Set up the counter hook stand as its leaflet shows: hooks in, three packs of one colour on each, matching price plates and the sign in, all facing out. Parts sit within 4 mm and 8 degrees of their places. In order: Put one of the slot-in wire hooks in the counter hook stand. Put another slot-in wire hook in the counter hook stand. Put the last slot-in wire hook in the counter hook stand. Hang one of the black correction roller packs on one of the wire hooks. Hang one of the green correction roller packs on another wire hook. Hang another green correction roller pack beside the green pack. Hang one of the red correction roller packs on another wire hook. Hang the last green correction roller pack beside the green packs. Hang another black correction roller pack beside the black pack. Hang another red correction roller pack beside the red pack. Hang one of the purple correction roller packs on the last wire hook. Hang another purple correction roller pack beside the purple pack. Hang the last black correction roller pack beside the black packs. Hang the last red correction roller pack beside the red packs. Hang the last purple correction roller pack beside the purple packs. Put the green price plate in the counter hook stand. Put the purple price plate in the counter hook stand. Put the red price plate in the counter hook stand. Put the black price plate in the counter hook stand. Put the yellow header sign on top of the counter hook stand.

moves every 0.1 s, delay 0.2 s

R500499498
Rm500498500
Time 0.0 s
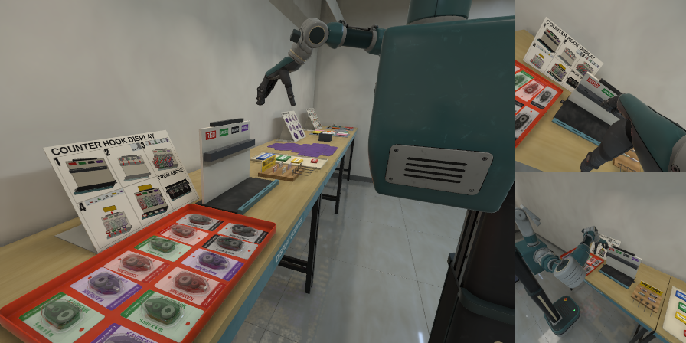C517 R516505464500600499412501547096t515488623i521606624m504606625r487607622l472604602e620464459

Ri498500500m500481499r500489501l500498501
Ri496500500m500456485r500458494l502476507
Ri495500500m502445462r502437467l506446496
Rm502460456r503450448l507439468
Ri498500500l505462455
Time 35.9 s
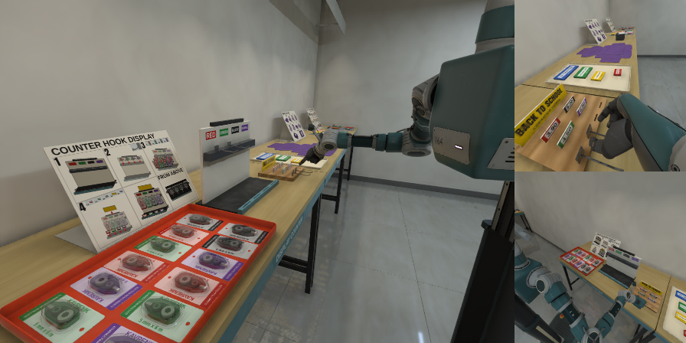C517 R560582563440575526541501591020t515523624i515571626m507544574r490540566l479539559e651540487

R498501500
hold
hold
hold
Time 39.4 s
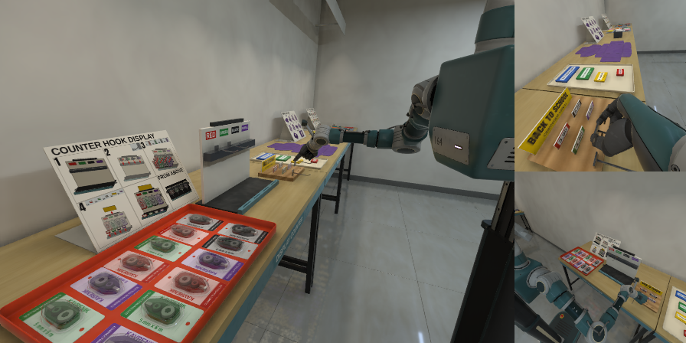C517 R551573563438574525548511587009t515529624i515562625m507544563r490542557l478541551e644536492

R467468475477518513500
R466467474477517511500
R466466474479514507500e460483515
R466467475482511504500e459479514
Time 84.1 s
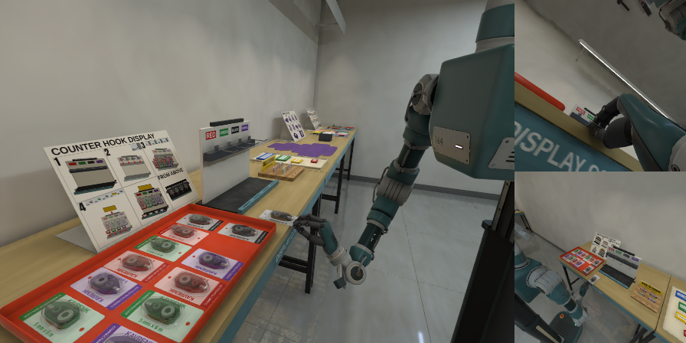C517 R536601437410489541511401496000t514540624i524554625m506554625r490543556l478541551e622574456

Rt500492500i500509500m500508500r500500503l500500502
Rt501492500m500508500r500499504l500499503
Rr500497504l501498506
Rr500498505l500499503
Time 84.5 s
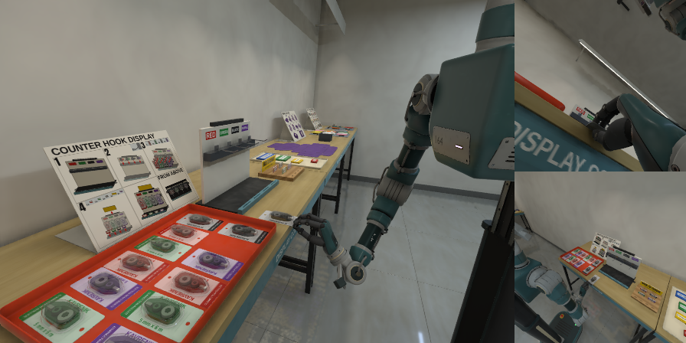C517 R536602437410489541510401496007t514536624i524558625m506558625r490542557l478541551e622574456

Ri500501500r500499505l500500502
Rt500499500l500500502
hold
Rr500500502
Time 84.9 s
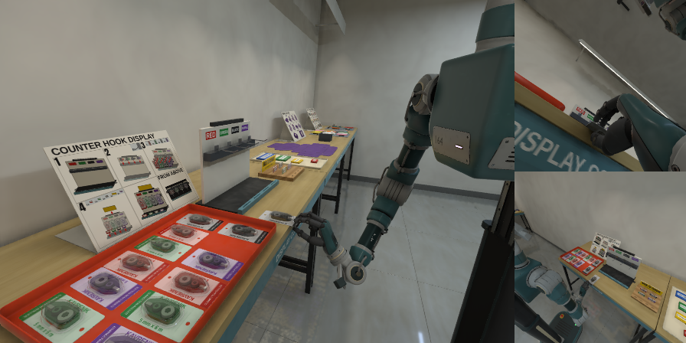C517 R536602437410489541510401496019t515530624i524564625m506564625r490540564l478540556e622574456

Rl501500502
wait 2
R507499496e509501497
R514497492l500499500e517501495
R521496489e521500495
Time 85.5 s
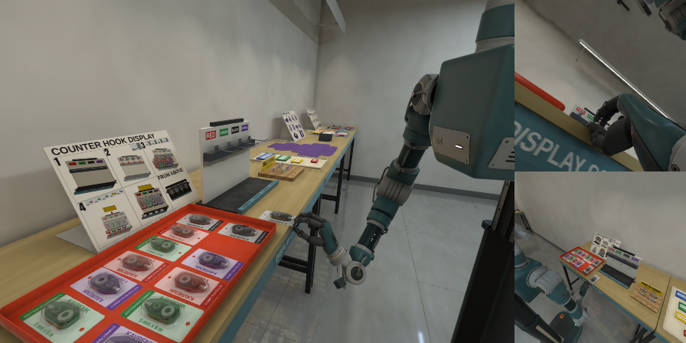C517 R537601437410489541511401496019t515530624i524564625m506564625r490540566l479540559e623575456

R523495488e522499495
R522496488e522499494
R518497490e517499495
R510498494
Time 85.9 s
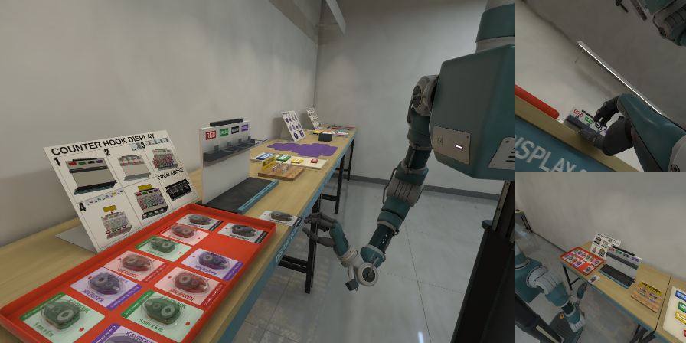C517 R546600432410489541510401496019t515530624i524564625m506564625r490540566l479539559e632574454

hold
R500500499
hold
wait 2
Rt500498501i500502501
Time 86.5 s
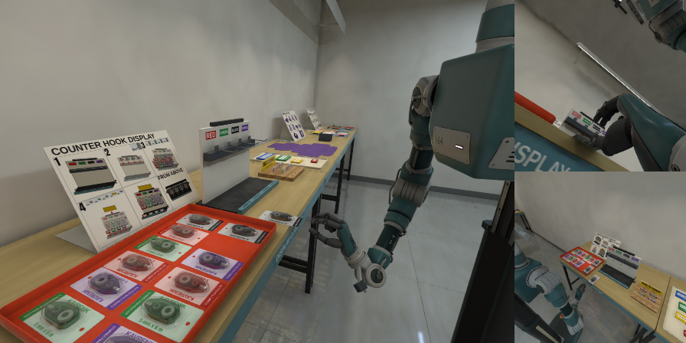C517 R549599431410489541511401496019t515530624i524564625m506564625r490540566l479539559e634574453

Rt500490502i499513502m500493494
Rt500476502i498527502m499482477
Rt500468500i495532499m500482462
Rt500469497i492528496m500490462
Rm501497475
hold
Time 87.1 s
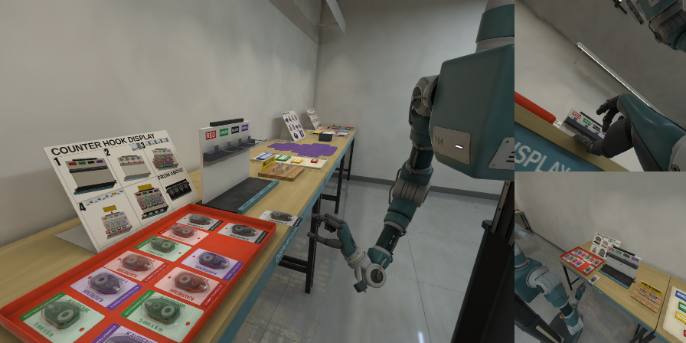C517 R549599431410489541511401496053t515502626i521595627m505544593r490540566l479539559e634574453

Rm500500495
hold
R498498500500501496500t500505501i499490502
R495494503498504490500t500511501i500484502
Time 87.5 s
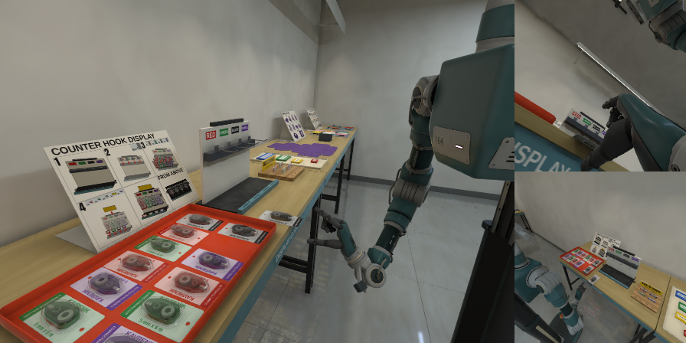C517 R549599431410489541511401496071t515488623i515606624m506544575r490540566l479539559e634574453

R491489506497507482500t500513501i500485501
R487486508495510475500t500512500i500489500
R484483510494512469500t500512500i500490500
R481481511493513464500t500512500i500496500
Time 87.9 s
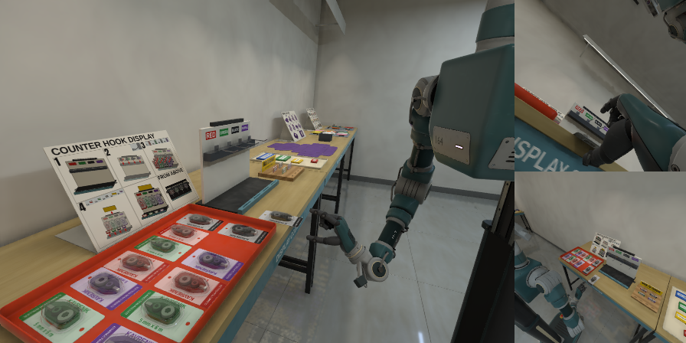C517 R547598433411502546497400498054t515499625i515591626m506544575r490540566l479539559e638572456

R480481511493513463500t500505500i500496500
R481482511493513464500t500504500i500497500e503504491
R482484511494511464500t500501500i500498500e491510488
R481484511494507464500t500506499i500493499m501499498r500500498l500501499e479512490
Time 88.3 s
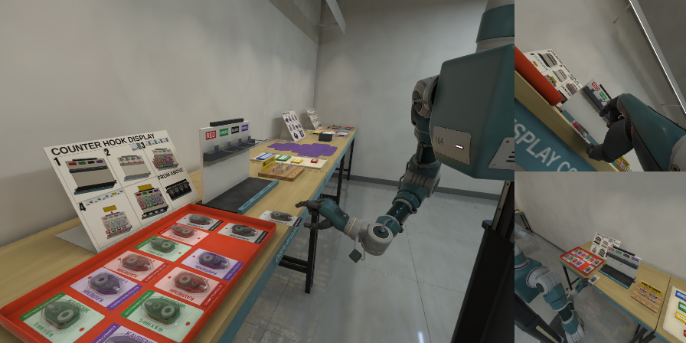C517 R539592438436549560447416511037t515512625i515582626m506544575r490540566l479539559e645569457

R481485511495500465500t500499500i500499500m500499500r499500500l500501500e470509500
R481486510495491465500t500505500i500495500m500500499r500500499e463502515
R483489509495482467500t500499500i500503500m500500501r500500501l500500501e466492532
R487491507495473472500e473479546
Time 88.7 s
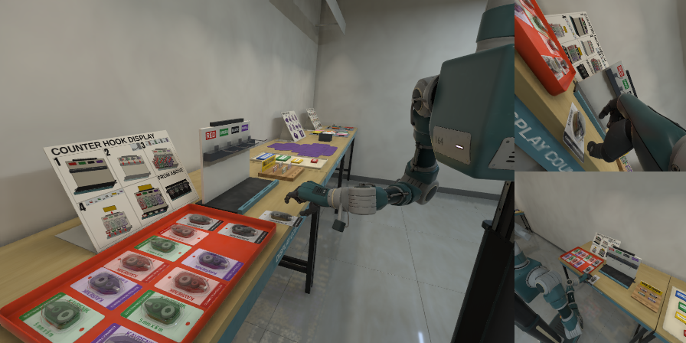C517 R532586443471575560414452518031t515514624i515578625m506543574r490540566l479540559e634572457

R491493506495468477500t500498500e484466555
R493494505494465481500e490456558
R494496503493465483500e492450555
R495497502491465485500
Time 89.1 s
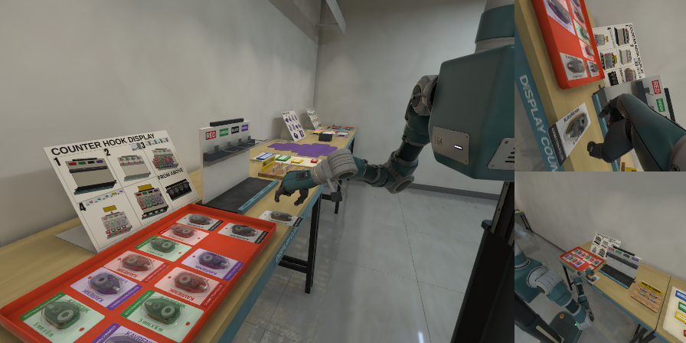C517 R527583446482586548402488484032t515514624i515580625m506543574r490540566l478539560e625561477

R496497502489467485500
R497498503488469486500
R498499503486471486500
R499500502484472486500
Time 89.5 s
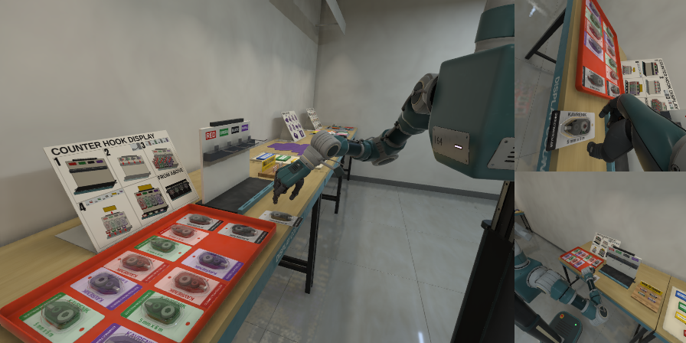C517 R525583447482593532417503445033t515514624i515580625m506543574r490540566l478539560e621545490

R500502501485475488500
R500505500487480490500
R501510499490486493500
R501515499494492496500
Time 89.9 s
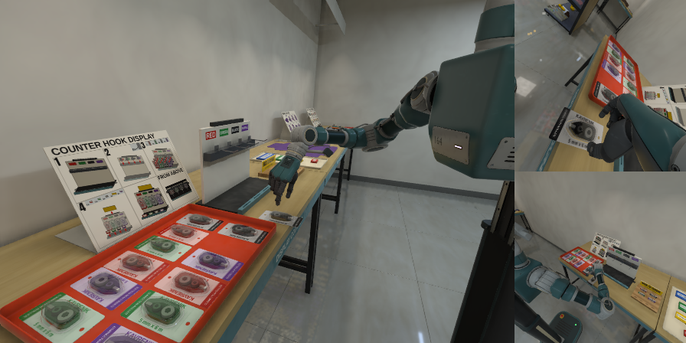C517 R525583447494600507448503414033t515514624i515580625m506543574r490540566l478539560e613537495

R501515499498497498500
hold
hold
R501500499500500500500
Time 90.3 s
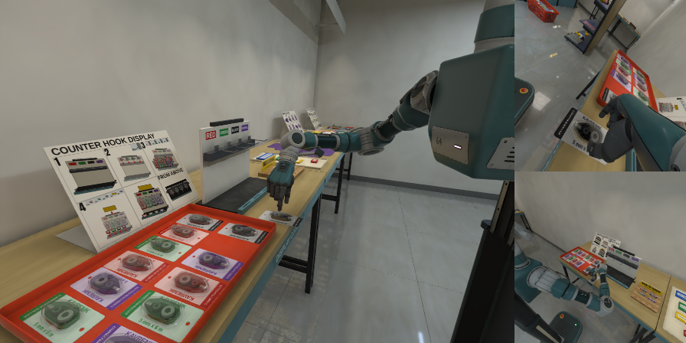C517 R525588447500600499457499410033t515514624i515580625m506543574r490540566l478539560e611540493

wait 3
R501505498
R501512498
R501516498
R500515499
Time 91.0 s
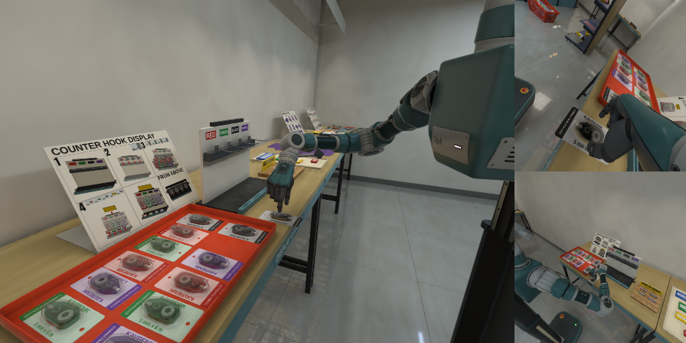C517 R525590447500600499457499410033t515514624i515580625m506543574r490540566l478539560e611541493

R500514499
R500512499
R501507498
hold
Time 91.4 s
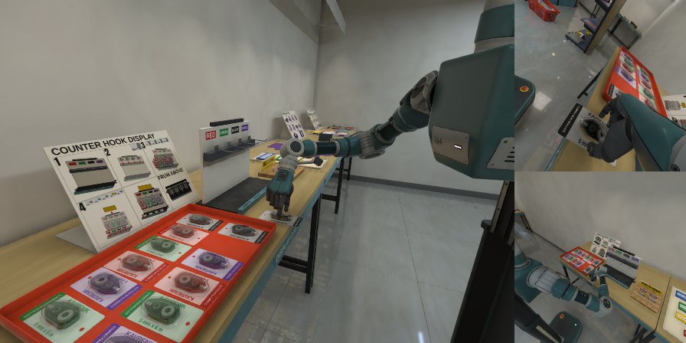C517 R525596447500600499457499410033t515514624i515580625m506543574r490540566l478539560e611543491

hold
Rt500503500i500497500
Rt500506500i500495500
hold
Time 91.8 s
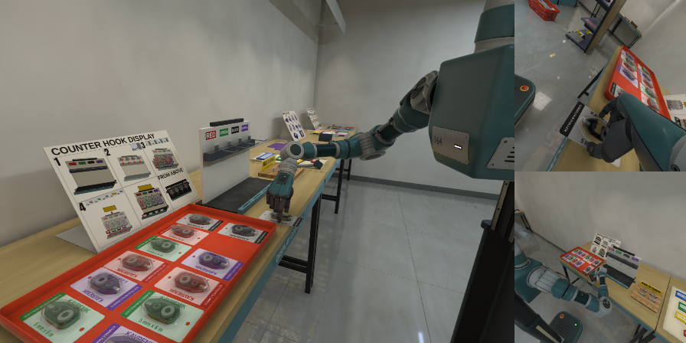C517 R525597447500600499457499410032t515514624i515579625m506543574r490540566l478539560e611544491

Rt500504500i500495500
Rt500504500i500495500
Rt500499500i500499500
Rt501507499i501493499m500500499r500500499l501500499
Rt501515497i502486497m500500497r500500497l501500497
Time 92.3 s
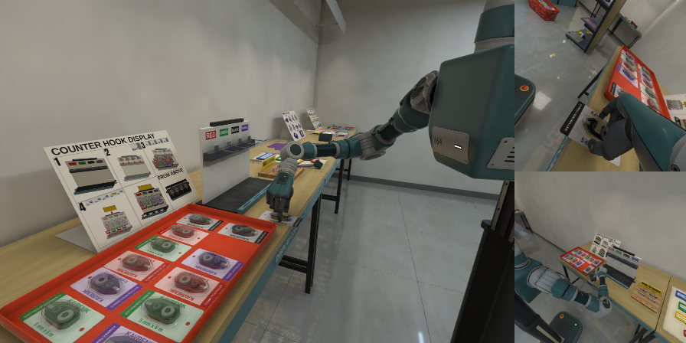C517 R525597447500600499457499410025t515519624i515574625m506543574r490540566l479539559e611544491

Rt501521495i502481495
Rt501519496i502482496m500500497r500500497l501500497
Rt502520495i502481495m500500497r500500497l500500498
Rm500500497r500500497l500500498
Rm500500497r500500497l500500498
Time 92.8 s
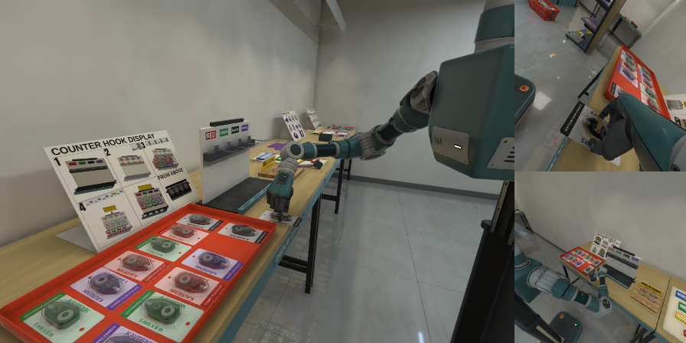C517 R525597447500600499457499410023t515520624i516573625m506543570r490540562l479540556e611544491

R501498499m500500497r500500497l500501498
R501490499
R501481499m500500497r500501498l500501498
R500474500503503502500
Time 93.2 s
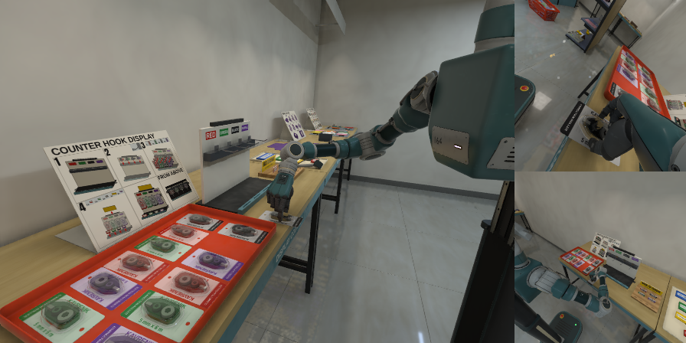C517 R525596447500600499457499410022t515521624i516573625m506543567r490540559l479540553e611543492

R501473501506506504500
R502479503510511507500t501520496i502481496m500501498r499501499l500501499
R502488504514516509500e517489506
R502493505517519512500e518495503
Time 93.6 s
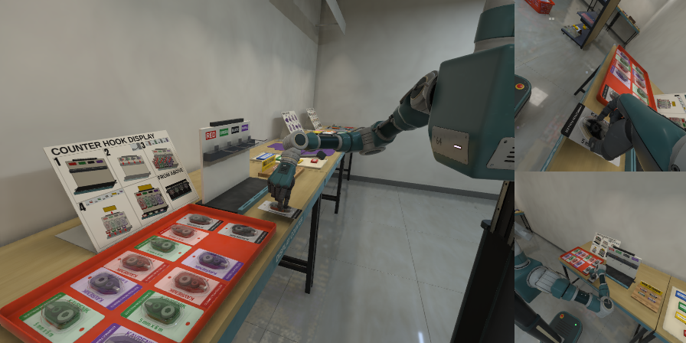C517 R525587448494600507450503414021t516522624i516572625m506544564r490541557l478541552e614538495

R501494505519521514500i502480495m500501499r500502499
R502494505520522514500
R501493506520522515500
R501493509520522517500
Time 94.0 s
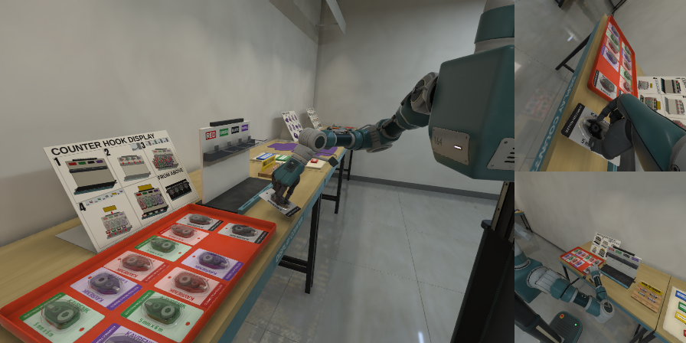C517 R525584451482592534426511433022t515522624i515572625m506545562r490542556l478542551e619538495

R501492513520521520500
R500490521517518525500
R500487530515513530500
R500485537512505533500
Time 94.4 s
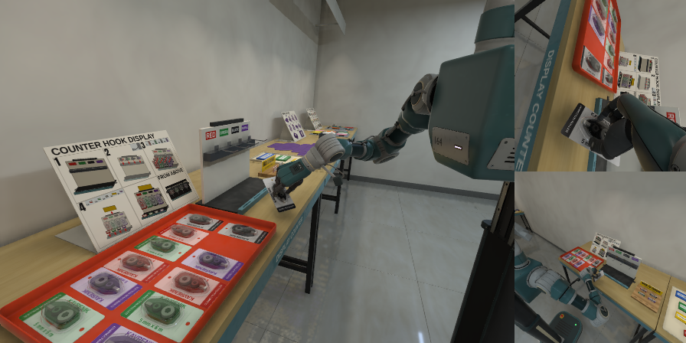C517 R524580458472574561409499459022t515522624i515572625m506545562r490543556l478542551e625548488

R499484541511498534500
R498485542513492529500
R498487540516488522500
R498490535518487514500
